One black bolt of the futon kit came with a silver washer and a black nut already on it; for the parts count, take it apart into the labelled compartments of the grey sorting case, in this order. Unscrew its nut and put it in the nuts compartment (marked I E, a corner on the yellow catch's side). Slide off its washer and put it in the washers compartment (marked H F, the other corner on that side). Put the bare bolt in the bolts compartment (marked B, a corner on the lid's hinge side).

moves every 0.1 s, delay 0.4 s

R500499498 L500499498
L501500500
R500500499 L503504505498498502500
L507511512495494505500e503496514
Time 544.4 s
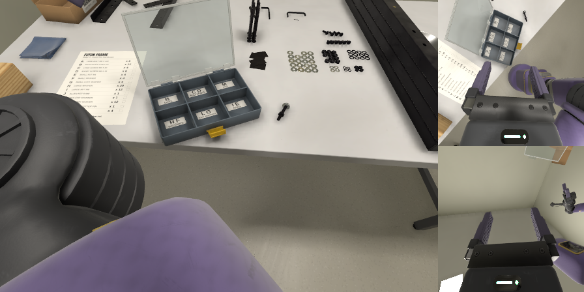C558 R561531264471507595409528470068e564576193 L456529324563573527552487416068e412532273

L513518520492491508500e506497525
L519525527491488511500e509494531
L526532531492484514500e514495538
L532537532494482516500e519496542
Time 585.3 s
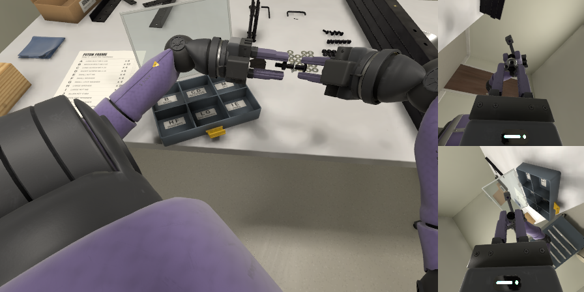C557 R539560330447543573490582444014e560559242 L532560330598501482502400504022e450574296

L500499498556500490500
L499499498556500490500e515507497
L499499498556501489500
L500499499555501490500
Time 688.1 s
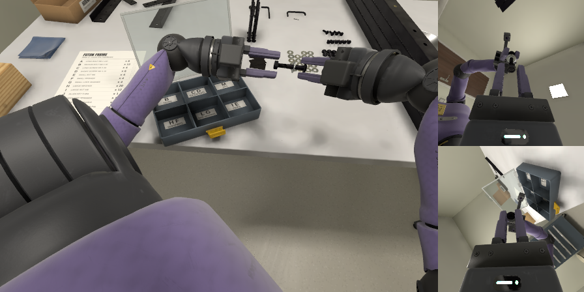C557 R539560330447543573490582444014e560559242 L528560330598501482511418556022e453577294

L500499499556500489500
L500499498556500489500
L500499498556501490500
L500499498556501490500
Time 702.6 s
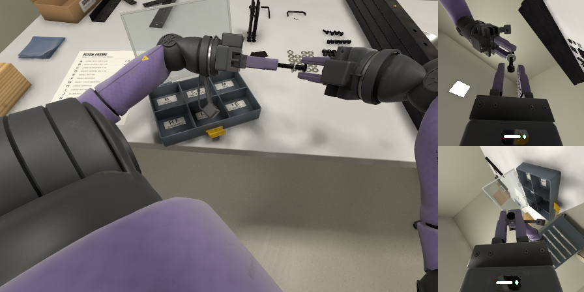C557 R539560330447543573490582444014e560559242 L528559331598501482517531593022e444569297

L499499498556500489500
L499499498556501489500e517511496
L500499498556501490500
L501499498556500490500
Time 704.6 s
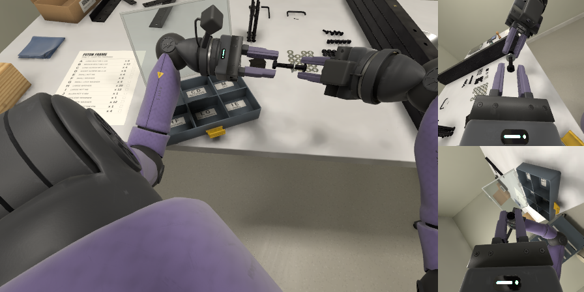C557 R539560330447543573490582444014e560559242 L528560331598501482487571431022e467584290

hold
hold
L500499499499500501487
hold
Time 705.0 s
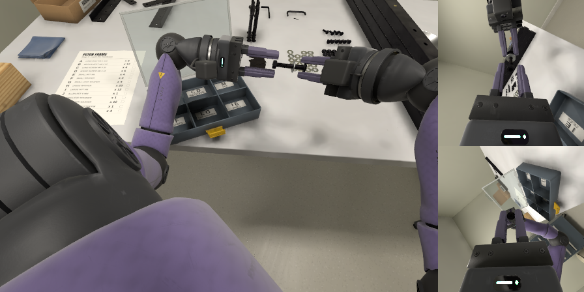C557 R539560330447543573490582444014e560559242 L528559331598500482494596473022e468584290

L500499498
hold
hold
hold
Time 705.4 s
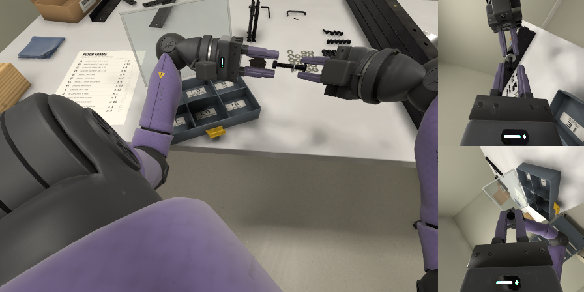C557 R539560330447543573490582444014e560559242 L528559331598501482494596472019e468584290

hold
L500499498500500500490
hold
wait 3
L500499498495500501500
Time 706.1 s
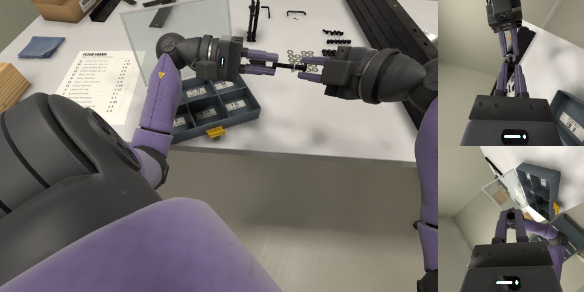C557 R539560330446543573490582444014e560559242 L528559331598501482494596472012e468584290

L500499498474500504500
L499499498454499508500e499498502
L499499498446499510500
L500499498445500510500
L500499499444500510500
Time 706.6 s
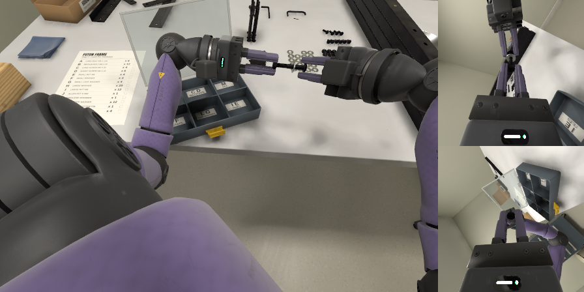C557 R539560330446543573490582444014e560559242 L528559331598501482491589455012e468584290

L500499499444499511500
L499499498445499511500
L499499498445500510500e496498503
L500499498444500510500
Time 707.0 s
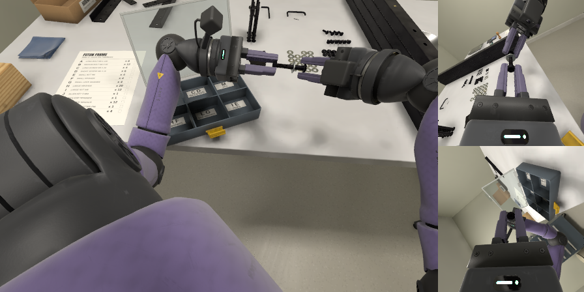C557 R539560330447543573490582444014e560559242 L528560331598500482482524405012e465583291

L500499498444500511500
L500499498444500511500
L500499499445499511500
L500499499445499511500e494495504
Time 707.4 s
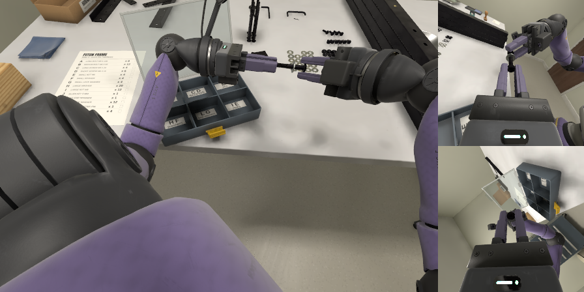C557 R539560330447543573490582444014e560559242 L528560331598500482486441420012e462582291

L499499498444500511500
L500500498444500511500
L500500499445499511500
L499499499445499511500
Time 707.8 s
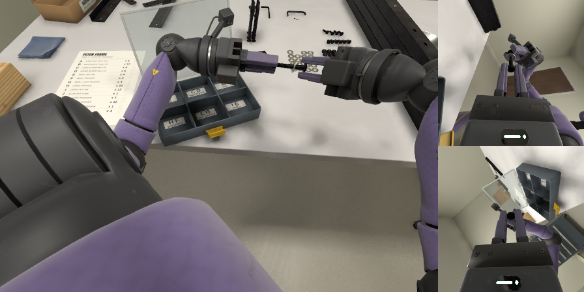C557 R539560330447543573489582444014e560559242 L528559331598501482499400493012e457580292

L498499498445500511500
L498499498444500510500
L498499498444500511500e491490506
L498499499444500511500
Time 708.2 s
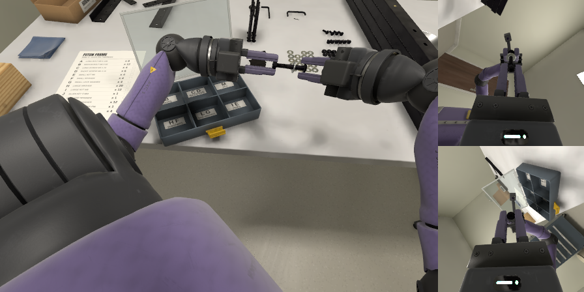C557 R539560330447543573490582444014e560559242 L527560331598501482513430571012e452577294

L498499499445500510500
L498500499445500510500
L498499498450500510500
L498499498470500506500
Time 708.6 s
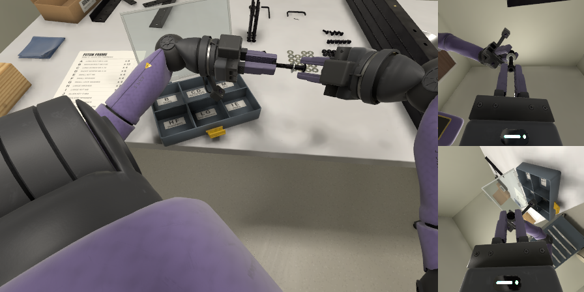C557 R539560330446543573490582444014e560559242 L527559331598501482517510598012e447572296

hold
hold
L500499498500500500500
hold
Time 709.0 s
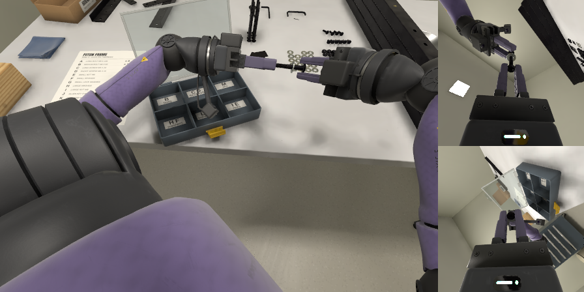C557 R539560330446543572490582444014e560559242 L527560331598501483512572569012e442566298

hold
hold
hold
L500499498500500500500
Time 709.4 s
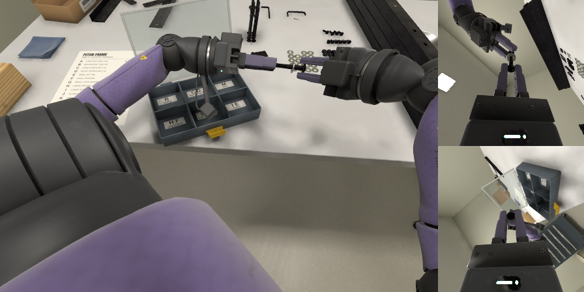C557 R539560330446543572490582444014e560559242 L527560331598500483512573567012e442566298

hold
L499499498
hold
L499499498500500500510
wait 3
L499499498508500499500
L498499499530501495500
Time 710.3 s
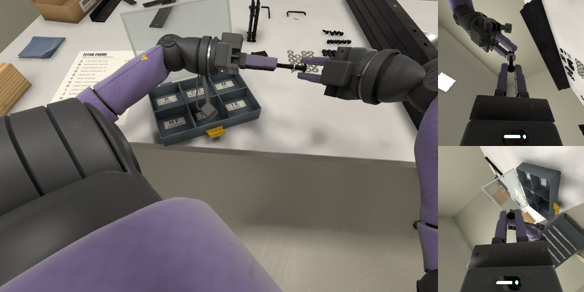C557 R539560330447543573490582444014e560559242 L527560331598500483512573567022e442566298

L498499499548501492500
L499499498555500490500
L500499498556500490500
L500499498556501490500
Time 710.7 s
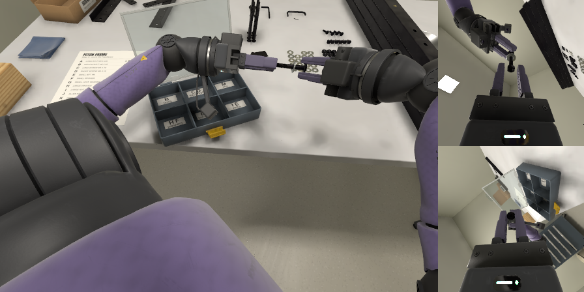C557 R539560330447543573490582444014e560559242 L527560331598501482515549586022e443568297

L500499498556501490500e517513497
L500499498556500489500
L500499499556500489500
L500499499556500490500
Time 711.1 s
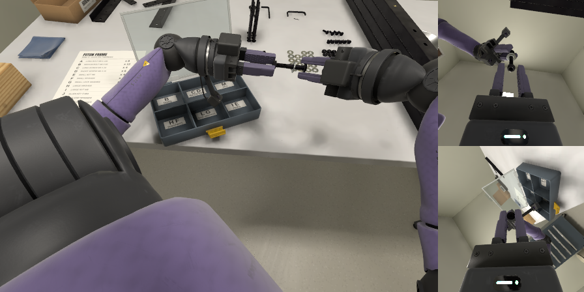C557 R539560330447543573490582444014e560559242 L527560331598501482517465592022e448573295

L500499498556500490500
L500499498556501490500
L500498498556501490500
L500499498556500489500e515506498
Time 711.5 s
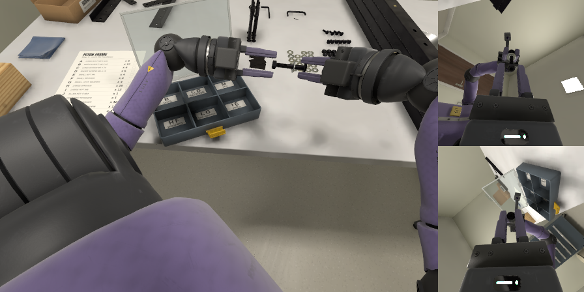C557 R539560330447543573490582444014e560559242 L527560331598501482508410542022e454578293

L500499498556500489500
L501499498556501490500
L501499499556501490500
L500499499556500490500
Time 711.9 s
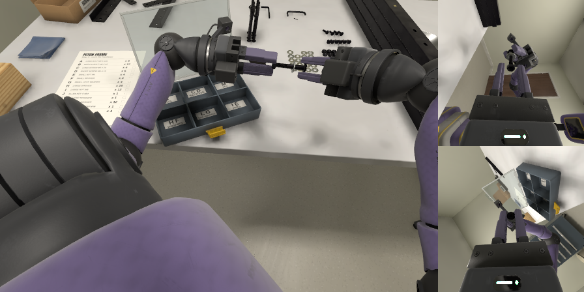C557 R539560330447543573490582444014e560559242 L527560331598501482491414450022e459581292

L500499498556500489500
L500499498556501490500e513503500
L500499499556501490500
L501499498556501490500
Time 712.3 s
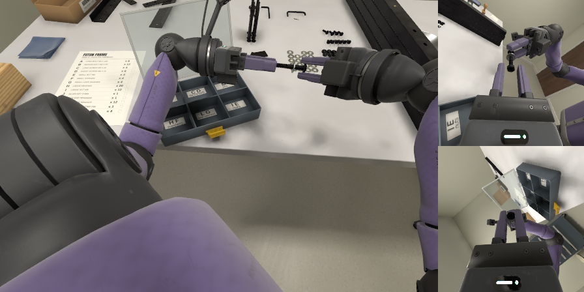C557 R539560330447543573490582444014e560559242 L527560331598501482483473405022e462582291

L500499498556501490500
L500499498556501489500
L500499498549501491500
L500499499528500495500
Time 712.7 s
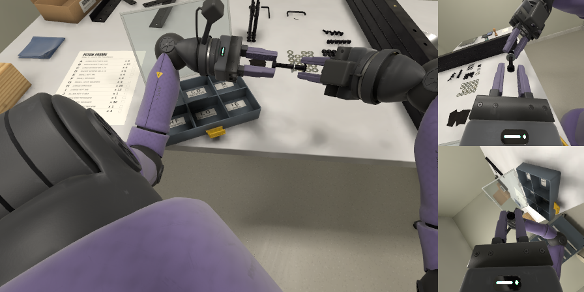C557 R539560330447543573490582444014e560559242 L527560331598501482486565426022e467583290

hold
hold
L500499498500500500487
hold
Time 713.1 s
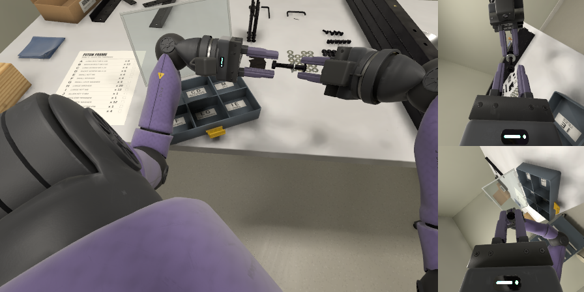C557 R539560330447543573490582444014e560559242 L527560331598501482494596473022e468584290

hold
hold
hold
hold
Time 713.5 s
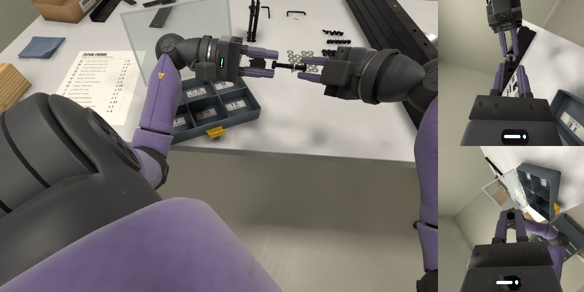C557 R539560330447543573490582444014e560559242 L527560331598501482494596473012e468584290

L500499498500500500490
hold
L500499498499500500500
L499499499483500503500
L499499499460500507500e500499502
L499499498448499510500
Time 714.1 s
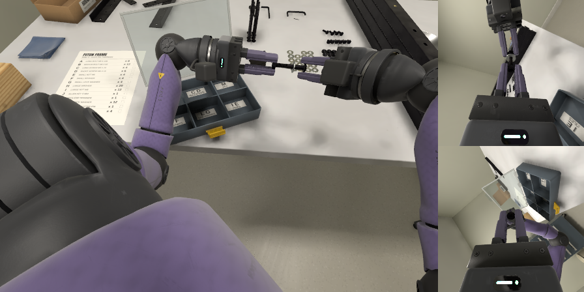C557 R539560330446543573490582444014e560559242 L527560331598501482494596472012e468584290

L500499498445499510500
L500499498445500510500
L499499499445500510500
L499500498444499511500e496498503
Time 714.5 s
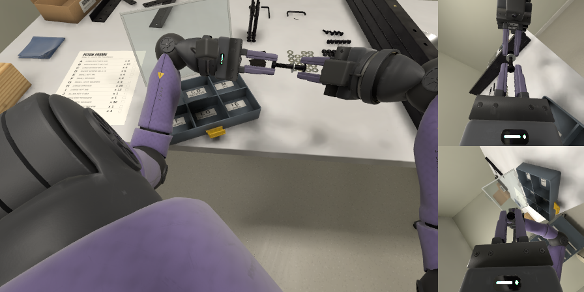C557 R539560330446543573490582444014e560559242 L527560331598501482485562423012e467584290

L500500498444499511500
L500499498445500510500
L499499498445500510500
L499499498445500511500
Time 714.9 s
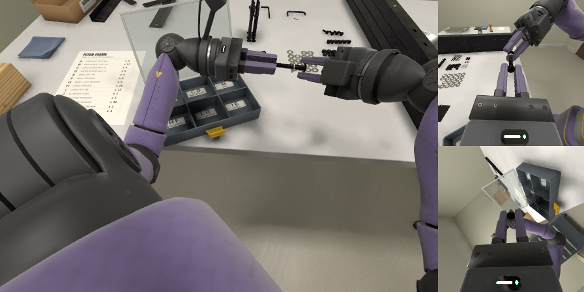C557 R539560330446543573490582444014e560559242 L527560331598501482482490402012e464583291

L500499498444500511500
L500499498444500511500e494495504
L499499498445500511500
L499499498445500511500
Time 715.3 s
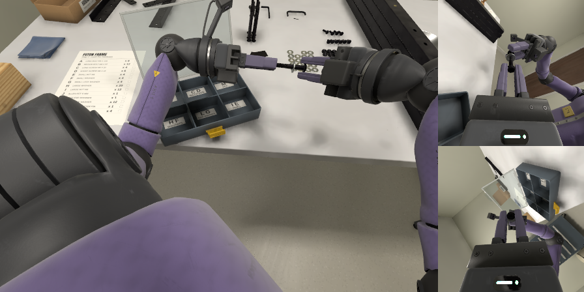C557 R539560330446543573490582444014e560559242 L527559331598500482492412453012e460581292

L500500498445499511500
L499499499445499511500
L499499499445500510500
L498499499445500510500e491492506
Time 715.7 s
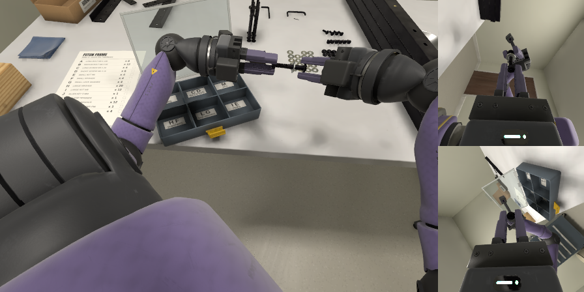C557 R539560330446543573490582444014e560559242 L527560331598501482507407535012e456579293

L498499498444500511500
L498499498444500511500
L498499498445500511500
L498499499445500511500
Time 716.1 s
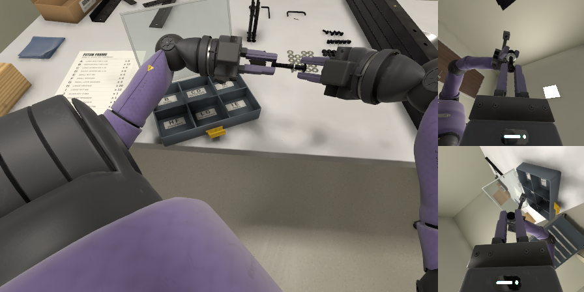C557 R539560330446543573490582444014e560559242 L527560331598500482517467593012e450576294

L497499499446500510500e492486507
L497499499462500507500
L498499498484500503500
hold
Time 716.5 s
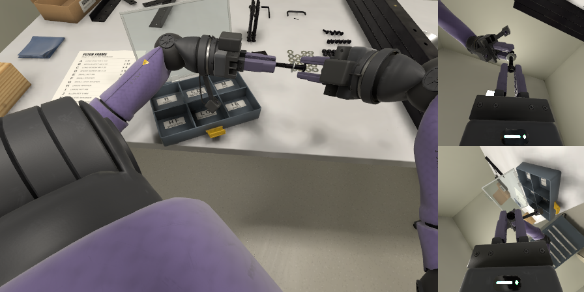C557 R539560330446543573490582444014e560559242 L527559331598501482515551585012e444569297

hold
L498499499509500498500
L497499499518500497500
L497499499525500496500
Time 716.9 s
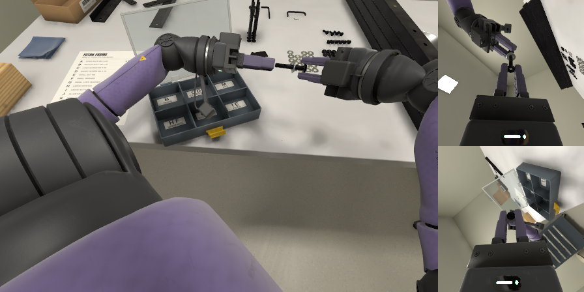C557 R539560330447543573490582444014e560559242 L526560331598501482512571570012e442567297

L496499499530501494500
L496499499533501494500
L496498499535500494500
L496499498536500493500
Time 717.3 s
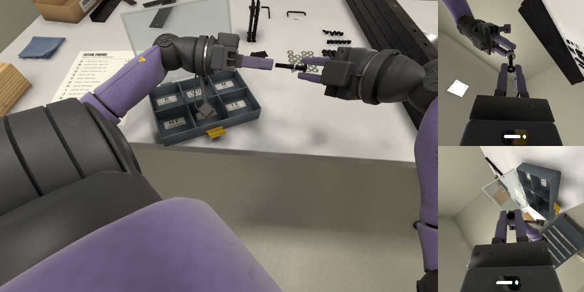C557 R539560330447543573490582444014e560559242 L525560331598501482515546587012e443569296

L495499499536500493500e511511496
L495499499536500493500
L496499499536500494500
L496499499536500494500
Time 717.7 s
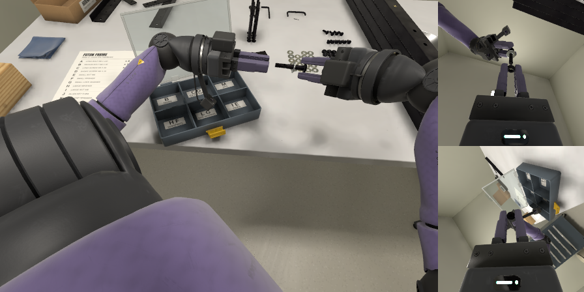C557 R539560330447543573490582444014e560559242 L523560331598501482518493598012e446572294

L495498499536501493500
L494498500536501493500
L494498500536500493500
L494498499536500493500
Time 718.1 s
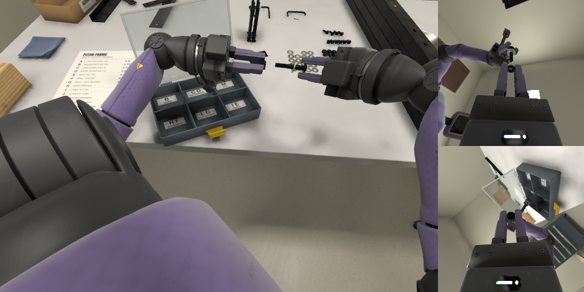C557 R539560330447543573490582444014e560559242 L521560332598501482515441579012e449576293

L493498499536500494500
L493498500536500494500
L494498500536501493500e510504501
L494498499535501493500e511504501
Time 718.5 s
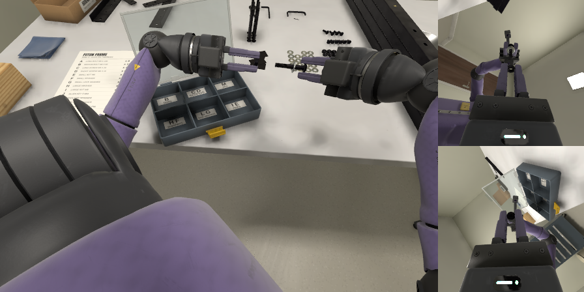C557 R539560330447543573490582444014e560559242 L519559332598501482507407536012e452578292

L494499499535501495500
L495502500536502500500
L497506501535503506500
L499512502532503514500
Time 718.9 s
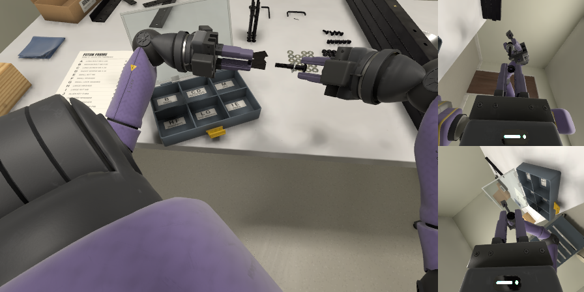C557 R539560330447543573490582444014e560559242 L516559333598501482498402482012e455580291

L500516503529503520500
L500519503526503525500
L500520504524502527500e492484514
L500519505523501527500
